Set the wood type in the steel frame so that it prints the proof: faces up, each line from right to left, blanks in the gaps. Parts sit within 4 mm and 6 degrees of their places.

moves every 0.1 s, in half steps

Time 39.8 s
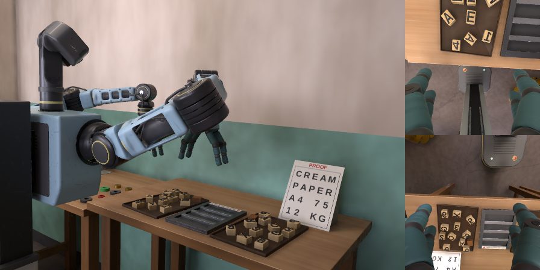C507 R502550513500600500417500556112t519434631i519566631m481566631r481434631e499509438 L447560591500600500583500444112t519566631i519434631m481434631r481566631e372516600

R496498499 L496498499
R496494499 L496494499
R498482499e500482503 L497482500e503484500
R498464499e502464501 L498466499e503466500
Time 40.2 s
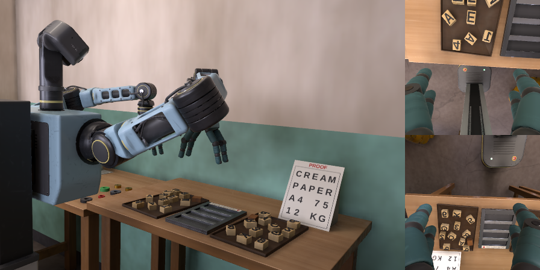C507 R502548513500600500417500556112t519434631i519566631m481566631r481434631e499508438 L447558591500600500583500444112t519566631i519434631m481434631r481566631e372516600

R497448498e499448502 L498448499e503450500
R496438499e498440503 L497438498e501446498
R496438499e498442503 L496438499e501446498
R496442499e499444502 L496444499e501448498
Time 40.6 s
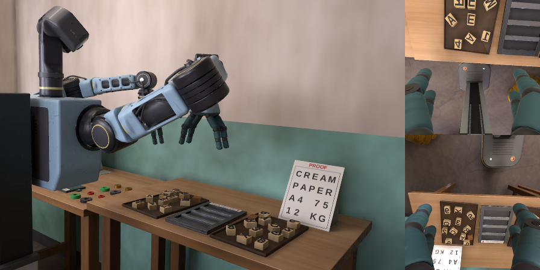C507 R502537513500600500417500556112t519434631i519566631m481566631r481434631e499498438 L447547591500600500583500444112t519566631i519434631m481434631r481566631e372506600

R496450499e502448501 L497450500e502450501
R498450499e502448501 L497450500e502450501
R498452499e502448501 L498452499e502450501
R497460498e503454500 L497460498e500454503
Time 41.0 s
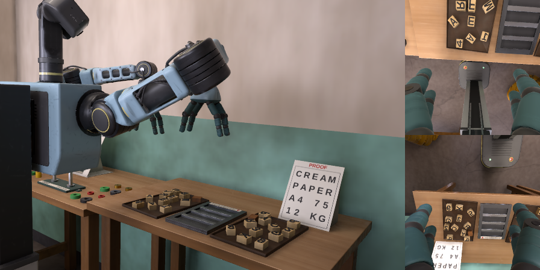C507 R502528513499600500417500556112t519434631i519566631m481566631r481434631e499489438 L448538591500600500583500444112t519566631i519434631m481434631r481566631e372497600

R496476499 L496476499
hold
hold
hold
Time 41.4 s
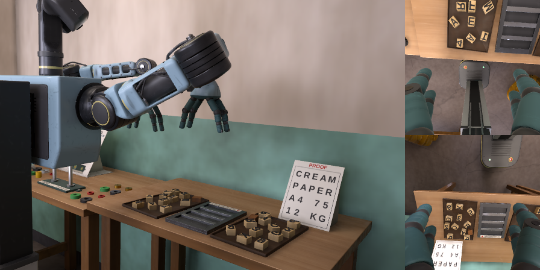C507 R502527513500600500417500556112t519434631i519566631m481566631r481434631e499485438 L447536591500600500583500444112t519566631i519434631m481434631r481566631e372493600

hold
hold
B501499500
B507494499
B517487498
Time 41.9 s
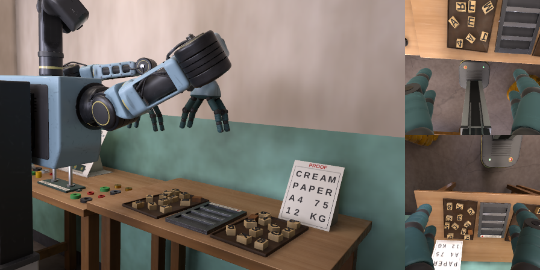C507 R503526513500600500417500556112t519434631i519566631m481566631r481434631e500485438 L448536591500600500583500444112t519566631i519434631m481434631r481566631e374493600

B527480496
B535473495
B542467494
B547463493
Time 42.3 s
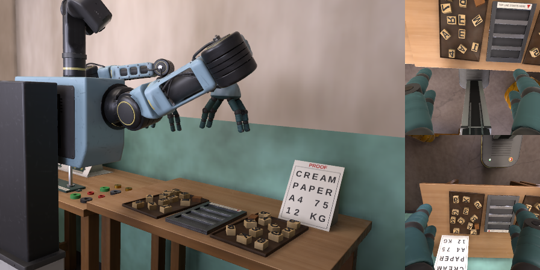C507 R521526517500600500418500557112t519434631i519566631m481566631r481434631e517485442 L467536596500600500582500443112t519566631i519434631m481434631r481566631e393493606

B549461493
B550461493
B550462493
L494498498 B547464493
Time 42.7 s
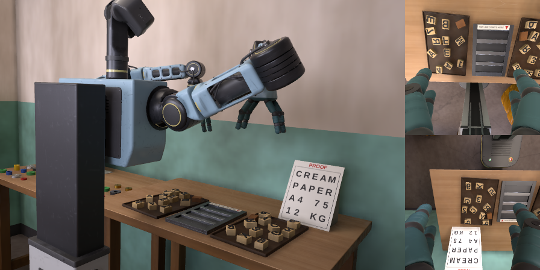C507 R548527523499600500419500559112t519434631i519566631m481566631r481434631e542485448 L496536602500600500581500441112t519566631i519434631m481434631r481566631e421493615

B542467494
B535472495
B527479496
B518486497
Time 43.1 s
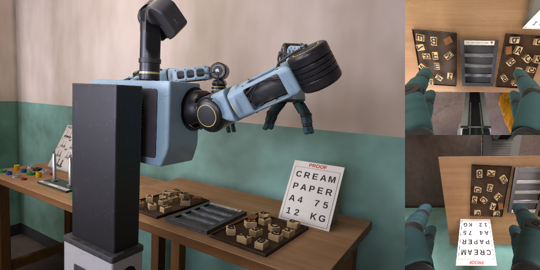C507 R568527526499600500420499560112t519434631i519566631m481566631r481434631e560485451 L518537607499600500580501440112t519566631i519434631m481434631r481566631e442493620

B508494499
hold
hold
hold
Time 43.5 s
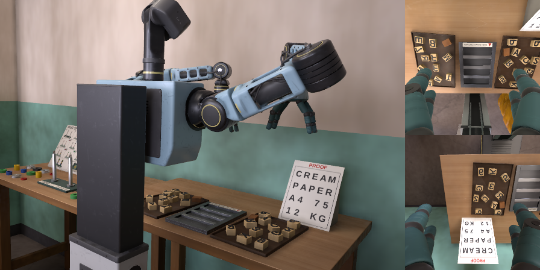C507 R569526527500600500420500560112t519434631i519566631m481566631r481434631e562485452 L518536607500600500580500440112t519566631i519434631m481434631r481566631e444493621

hold
hold
hold
hold
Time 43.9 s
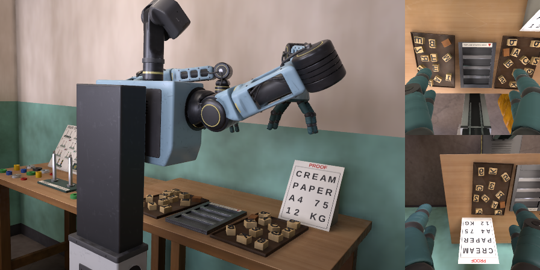C507 R570527527499600500420500561112t519434631i519566631m481566631r481434631e562485452 L520536608499600500580501440112t519566631i519434631m481434631r481566631e445493621

hold
hold
hold
hold
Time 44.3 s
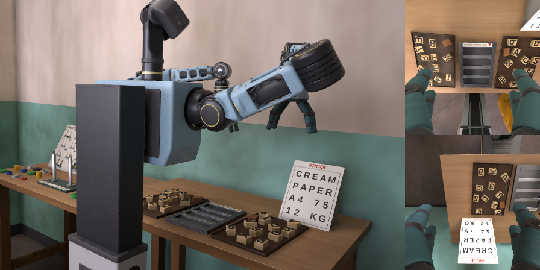C507 R570526527500600500420500560112t519434631i519566631m481566631r481434631e562485452 L519536607500600500580500440112t519566631i519434631m481434631r481566631e445493621

E505502
E525508
E552517
E571523
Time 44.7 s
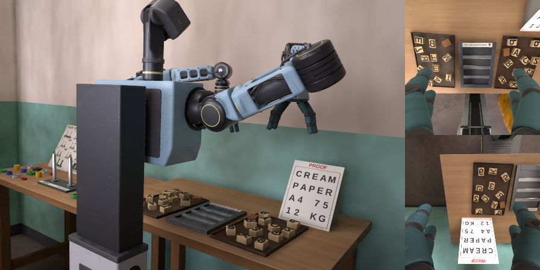C507 R570527527500600500420500560112t519434631i519566631m481566631r481434631e562485452 L519536607500600500580500440112t519566631i519434631m481434631r481566631e445493621

E568522
E546515
hold
hold
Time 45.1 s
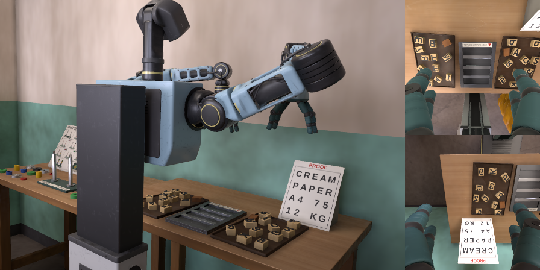C507 R570527527500600500420500560112t519434631i519566631m481566631r481434631e562485452 L519536607500600500580500440112t519566631i519434631m481434631r481566631e445493621

hold
hold
hold
hold
L479508506503516498500
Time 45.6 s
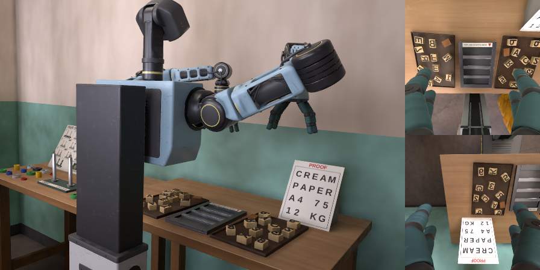C507 R570527527500600500420500560112t519434631i519566631m481566631r481434631e562485452 L519536607500600500579500439112t519566631i519434631m481434631r481566631e445493621

L458518511507536492500
L427532520510564487500
L399542526514586482500
L383552531513598478500
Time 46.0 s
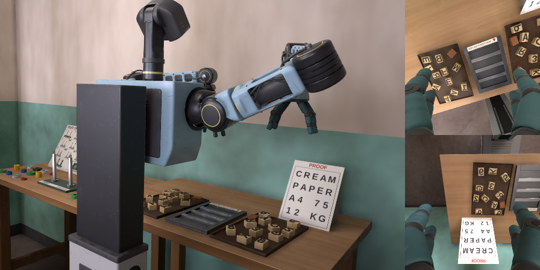C507 R570527527499600500420499560112t519434631i519566631m481566631r481434631e562485452 L506542611510599505548500412112t519566631i519434631m481434631r481566631e431497626

L376554531509602476500
L376556531505604476500
L373556531502604476500
L373554534496604475500
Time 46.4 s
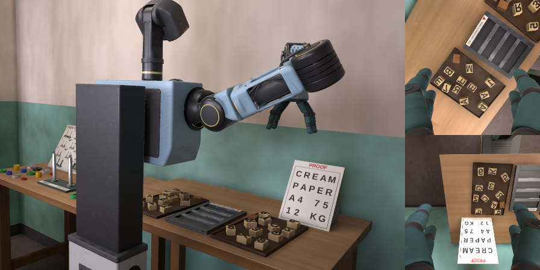C507 R570526527499600500420500560112t519434631i519566631m481566631r481434631e562485452 L485553617527596496485500401112t519566631i519434631m481434631r481566631e398508626

L377552533493598478500
L401542528494578482500
L429530522493556488500
L461516512495532494500
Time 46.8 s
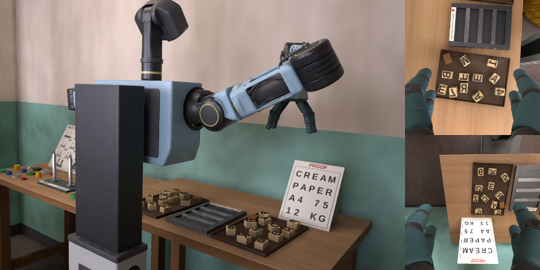C507 R569526527500600500420500560112t519434631i519566631m481566631r481434631e562485452 L468560621532592478442501418112t519566631i519434631m481434631r481566631e377514616

hold
hold
hold
hold
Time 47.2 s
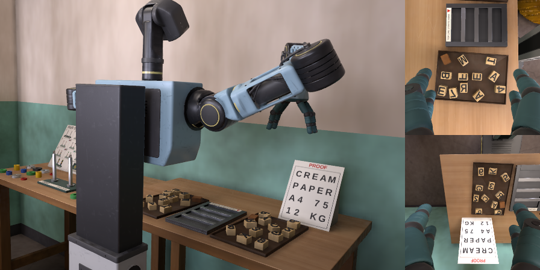C507 R570526527500600500420500560112t519434631i519566631m481566631r481434631e562485452 L467560622532592476440500420112t519566631i519434631m481434631r481566631e376514615

hold
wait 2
L496500498
hold
hold
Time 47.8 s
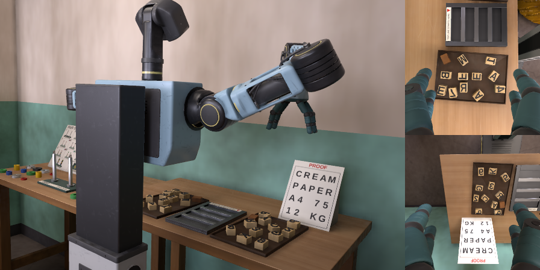C507 R570526527500600500420500560112t519434631i519566631m481566631r481434631e562485452 L467560622532592476440500420112t519566631i519434631m481434631r481566631e376514615

L499498498
hold
hold
hold
R499502496501500502500
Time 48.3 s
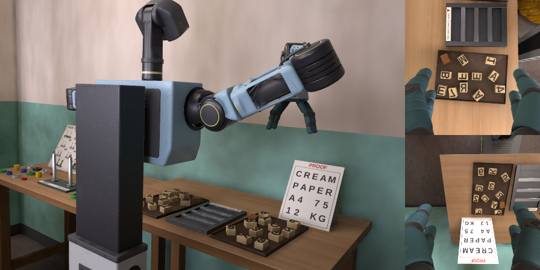C507 R570526527500600500420500560112t519434631i519566631m481566631r481434631e562485452 L467560622532592476440500420112t519566631i519434631m481434631r481566631e376514615

R504508492502498503500e502514493
R507516490505496506500e504526485
R510524490507494510500e508536487
R510532493510490513500e511550484
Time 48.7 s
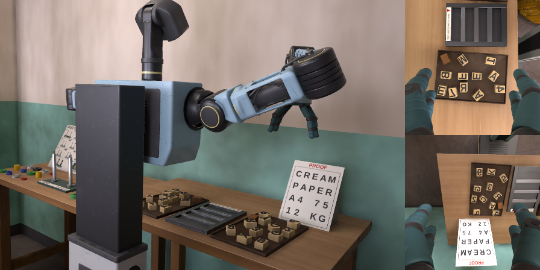C507 R571530526495600503419494558112t519434631i519566631m481566631r481434631e563489450 L467560622532592476440500420112t519566631i519434631m481434631r481566631e376514615

R506542498512484516500
R499550506515476516500e518574491
R490556517515468516500e526580508
R477560533514460515500e534582522
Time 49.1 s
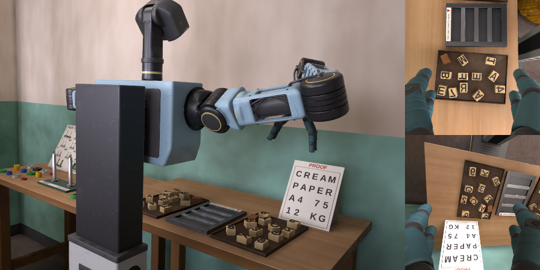C507 R571539528483598510412480543112t519434631i519566631m481566631r481434631e566502448 L467560622532592476440500420112t519566631i519434631m481434631r481566631e376514615

R465562547512452513500e537580542
R452558559511442512500
R442554569509434506500e544580582
R433548571506428498500e541548594
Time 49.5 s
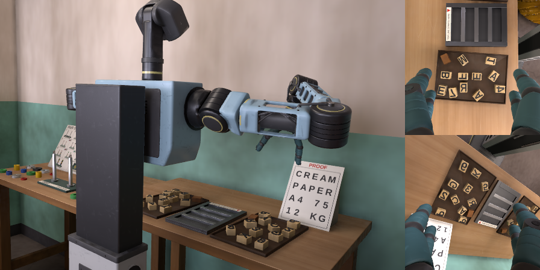C507 R562550539473596508404472507112t519434631i519566631m481566631r481434631e574518459 L467560622532592477440500420112t519566631i519434631m481434631r481566631e376514615

R432542569503424490500e537504595
R435536560498422484500e533472600
R443532548495424476500e526456601
R458528534490428470500e515446596 Le501504502
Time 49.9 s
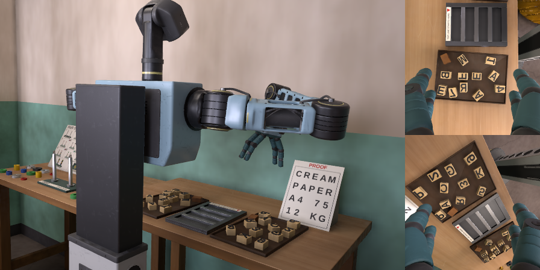C507 R551557550483598495410482461112t519434631i519566631m481566631r481434631e580516477 L467560622532592476440500420112t519566631i519434631m481434631r481566631e376514615

R475524524486434465500e508440590
R492520513484440462500e499430578
R508514504482448463500e492432566
R520510497482458463500e487432552
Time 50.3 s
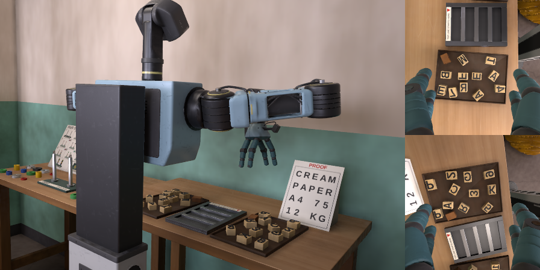C507 R551560552510598482427495432112t519434631i519566631m481566631r481434631e580504492 L467560622532592476440500420112t519566631i519434631m481434631r481566631e376514615

R528504494483466468500e484440542
R527500492485474471500e486448531
R524496492489482478500e487460522
R518496494492490486500e491472514
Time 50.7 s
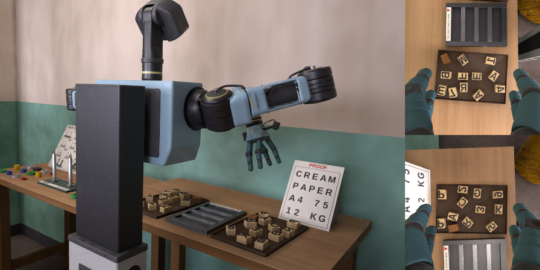C507 R556560551529593477438500421112t519434631i519566631m481566631r481434631e578495498 L467560622532592476440500420112t519566631i519434631m481434631r481566631e376514615

hold
hold
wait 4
R498498494
hold
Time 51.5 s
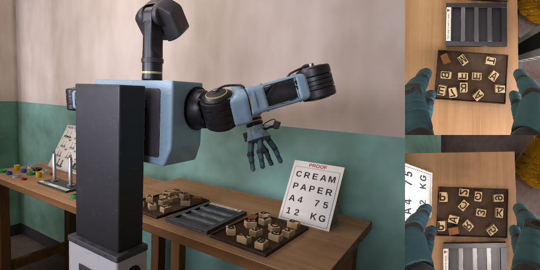C507 R557560551531592476439500421112t519434631i519566631m481566631r481434631e577493499 L467560622532592476440500420112t519566631i519434631m481434631r481566631e376514615

hold
hold
R504508499500492500500t500502500i500498500m500498500r500502500 L500508500500488500500t500498500i500502500m500502500r500497500
R508520501499486498500t500512500i500488500m500488500r500512500 L499520506500476500500t500488500i500512500m500512500r500488500
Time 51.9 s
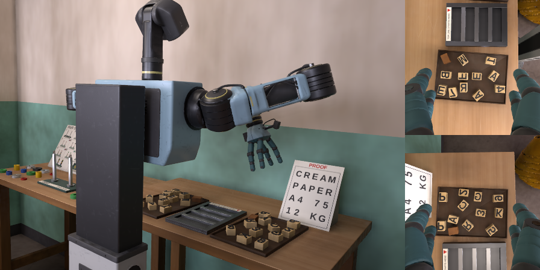C507 R557560551531592476440500420112t519434631i519566631m481566631r481434631e577493499 L467560622532592477441500419112t519566631i519434631m481434631r481566631e375514615

R514538502499476498500 L500536513500456500500t500488500r500488500
R518552504502468499500t500511500i500489500m500489500r500511500 L500552520500440500500t500489500i500511500m500511500r500489500
R522564503502462499500t500511499i500490499m500490499r500510499 L500562523500430500500t500489500i500511500m500511500r500489500
R522570503502460499500t500511500i500489500m500489500r500511500 L500568523502426499500t500489500i500511500m500511500r500489500
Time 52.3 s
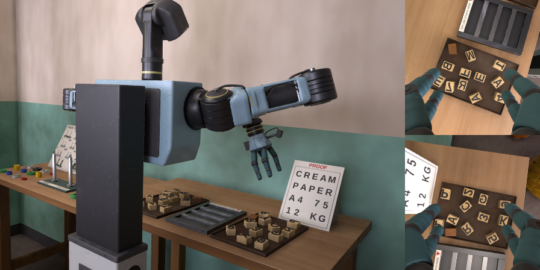C507 R560569552535592482455500410088t519448631i519552631m481552631r481448631e578497498 L467569626537592488471499404088t519552631i519447631m481447631r481553631e373515612

R522574503500460500500t500511500i500489500m500489500r500511500 L500572523502426499500t500489500i500511500m500511500r500489500
R524576505500460500500t500512500i500488500m500488500r500512500 L498574524502426499500t500489500i500511500m500511500r500489500
R524576505502460499500t500512500i500489500m500489500r500511500e503524500 L498576524502426499500t500489500i500511500m500511500r500489500
R524578505502458499500t500506500i500489500m500489500r500511500e505534494 L498576524502426499500t500490500i500511500m500511500r500489500
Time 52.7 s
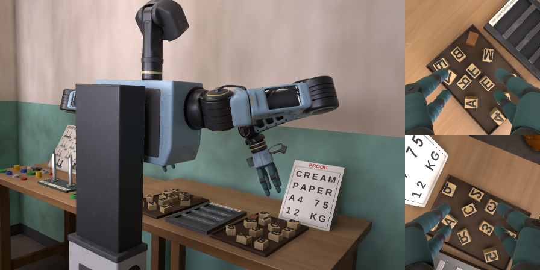C507 R565583553539592491479499402060t519463631i519540631m481540631r481460631e580502498 L467583631539592506517500401062t519538631i519460631m481460631r481540631e372517612

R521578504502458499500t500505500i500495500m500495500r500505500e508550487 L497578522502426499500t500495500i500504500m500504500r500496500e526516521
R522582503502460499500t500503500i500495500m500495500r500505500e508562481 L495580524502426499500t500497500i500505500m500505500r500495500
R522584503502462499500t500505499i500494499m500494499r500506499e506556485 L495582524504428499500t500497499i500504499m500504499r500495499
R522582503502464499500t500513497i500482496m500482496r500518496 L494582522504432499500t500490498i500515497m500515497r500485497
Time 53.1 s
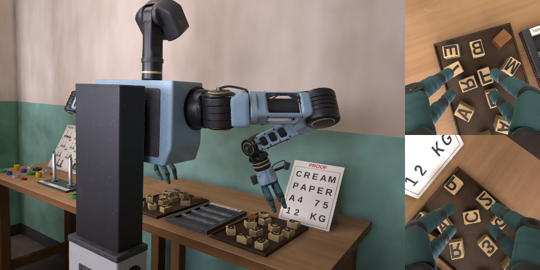C507 R569598554540592501504499400048t519468631i519533631m481533631r481467631e581511496 L466597636532592523559500419049t519532631i519466631m481466631r481533631e377520616

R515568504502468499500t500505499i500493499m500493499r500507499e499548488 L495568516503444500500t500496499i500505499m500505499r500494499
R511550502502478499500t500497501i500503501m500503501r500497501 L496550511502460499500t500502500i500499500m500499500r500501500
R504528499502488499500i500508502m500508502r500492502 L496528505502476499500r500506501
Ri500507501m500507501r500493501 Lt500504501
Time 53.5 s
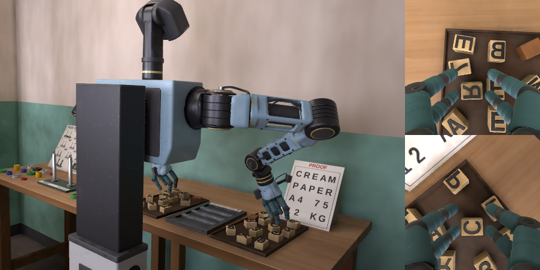C507 R571608555540591507519499402042t519470631i519528631m481528631r481472631e581518494 L466608639525591532579500439043t519530631i519470631m481470631r481529631e383524618

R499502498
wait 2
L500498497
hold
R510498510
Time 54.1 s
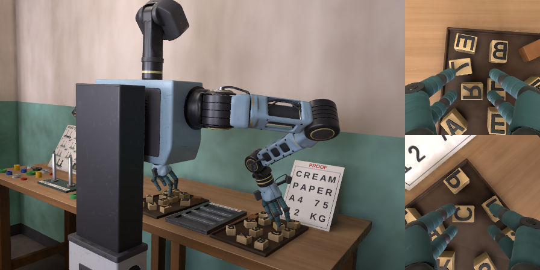C507 R571609555540591508520500402047t519468631i519532631m481532631r481468631e581518494 L466608639524591533580500440047t519531631i519468631m481468631r481531631e383525619

R530496530500504500500
R537496535
R525496523
hold
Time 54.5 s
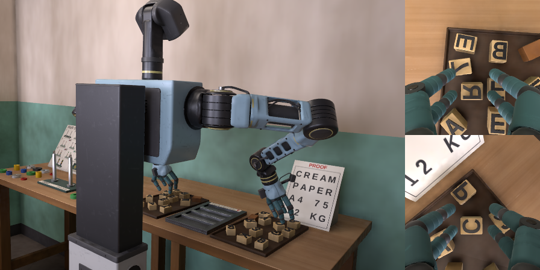C507 R576608560540591507518499402047t519468631i519532631m481532631r481468631e580518497 L466608639524591533580500440047t519531631i519468631m481468631r481531631e383525619

hold
hold
hold
R499508498503502500500
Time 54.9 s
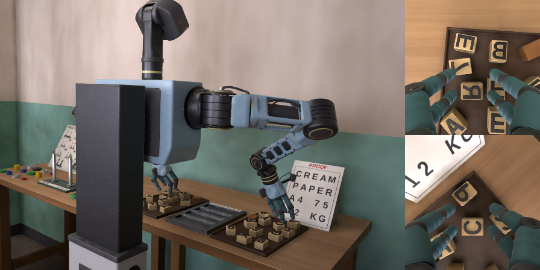C507 R577608561540591507518500402047t519468631i519532631m481532631r481468631e580518497 L466608639524591533580500440047t519531631i519468631m481468631r481531631e383525619

R499518498
R499522498
R498522497
R499518498
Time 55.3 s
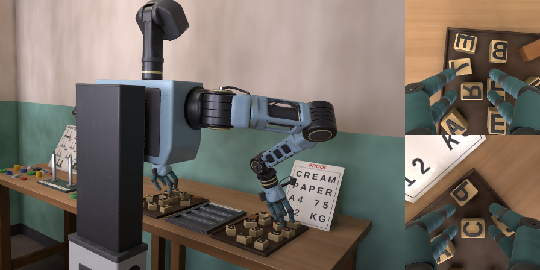C507 R576612561540591508517501401047t519468631i519532631m481532631r481468631e580519498 L466608639524591533580500440047t519531631i519468631m481468631r481531631e383525619

R499514498
R499508498
hold
hold
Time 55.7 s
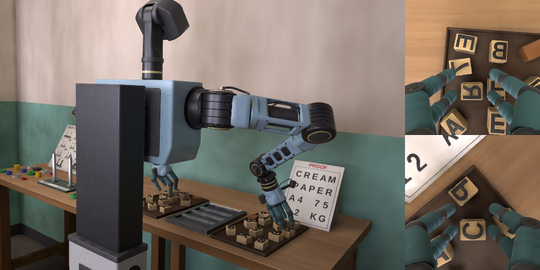C507 R576614561540591508517501402047t519468631i519532631m481532631r481468631e580520498 L466608639524591533580500440047t519531631i519468631m481468631r481531631e383525619

hold
Rt500505500i500495500m500495500r500505500
R500500497
Rt500505500i500495500m500495500r500505500
Rt500508498i500488497m500488497r500512497
R499500498t500501500i500499500m500498500r500502500
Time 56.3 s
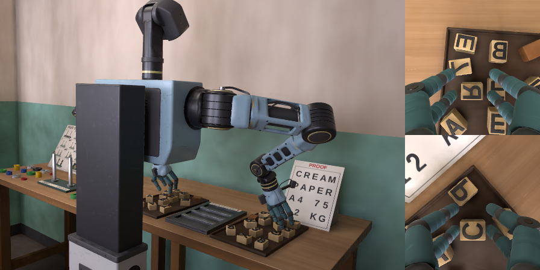C507 R577614560540591508517501402035t519474631i519526631m481527631r481473631e580520498 L466608639524591533580500440047t519531631i519468631m481468631r481531631e383525619

hold
Ri500504501
hold
R499498498
R499496498m500498500r500502500
R499486498
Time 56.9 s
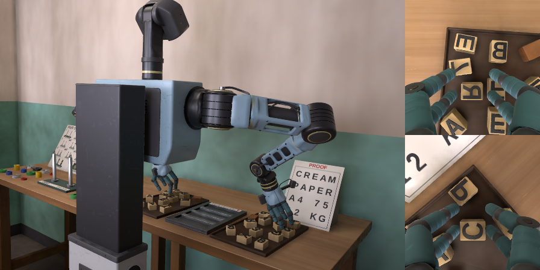C507 R576614561540591508517501402035t519474631i519526631m481527631r481473631e580520498 L466608639524591533580500440047t519531631i519468631m481468631r481531631e383525619

R499472498
R499460498m500497499
R500454497
R492460503497490500500r500503499
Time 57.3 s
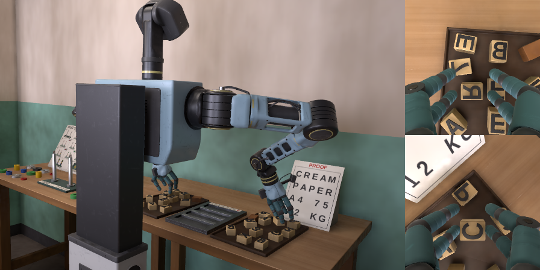C507 R576607561540591508517501402036t519474631i519526631m481527631r481473632e581518496 L466608639524591533580500440047t519531631i519468631m481468631r481531631e383525619

R482472516497472500500e500480507
R462482536497440500500
R443488554496408498500
R424490565495386496500m500497500
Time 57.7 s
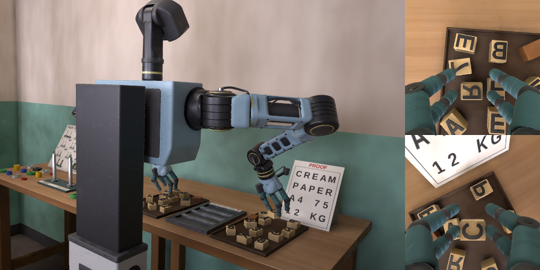C507 R571603567536591518548499412036t519474631i519526631m481527631r481473631e581515497 L466608639524591533580500440047t519531631i519468631m481468631r481531631e383525619

R416492568496376495500
R411496568496372495500e498494527
R412498566499370496500m500496499r500503499
R412502562499370496500e494502535
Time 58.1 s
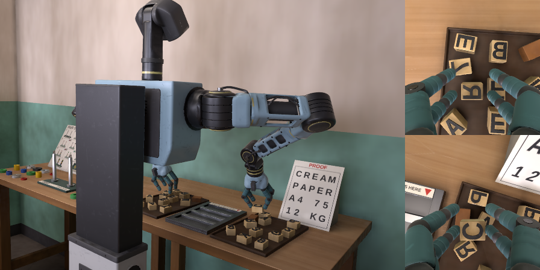C507 R555603579517591537596494471036t519474631i519526631m481527631r481473631e580513503 L466608639524591533580500440047t519531631i519468631m481468631r481531631e383525619

R410502560501370494500r500504499
R414506558502372496500e482500556
R417508556505376496500r500504500e481506565
R425510547504390499500e477512563
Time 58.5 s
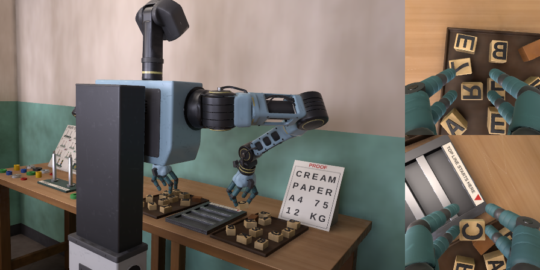C507 R539604590488592538587491549036t519474631i519526631m481526631r481473631e577513512 L466608639524591533580500440047t519531631i519468631m481468631r481531631e383525619

R444510535504416499500e481516547
R463508521503446500500
R482504509503472500500r500505499
hold
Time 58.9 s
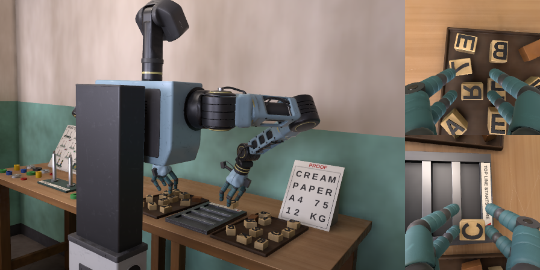C507 R530606595474591532561490579036t519474631i519526631m481526631r481473631e574515519 L465608639525591533580500440047t519531631i519468631m481468631r481531631e383525619

hold
Rm500496500
hold
R502506496 L497502500
